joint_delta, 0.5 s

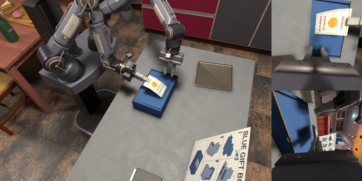R joints -62 66 -32 130 35 -64 -80, 488 -27 993, 96 5 -27, 26 1 96, 0. L joints 10 55 37 75 -41 63 -52, 572 74 986, 2 -24 -97, -100 -6 0, 28. Torso joints 583. Base. Camera 830 -576 1759, -37 48 -79, 86 50 -10

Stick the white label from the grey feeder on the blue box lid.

R518545512491500469526500 L496500499503500497505500 B500500500
